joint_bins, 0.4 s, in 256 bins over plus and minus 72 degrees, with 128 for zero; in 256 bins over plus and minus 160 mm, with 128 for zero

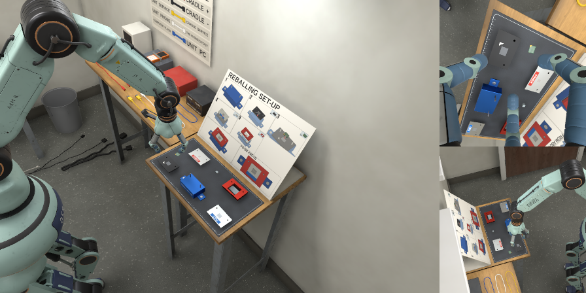R joints -10 27 108 10 36 -14, 465 112 109, 3 13 -99, 96 26 6, 73, tips 0 -45 147, 38 22 147, -38 22 147. Torso joints 291. Base. Camera 327 -696 939, 26 65 -72, 95 -32 6

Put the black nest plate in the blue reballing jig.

124 135 124 112 129 144 136 128 128 128 128 128 128 128 128 128 128 128 128 128
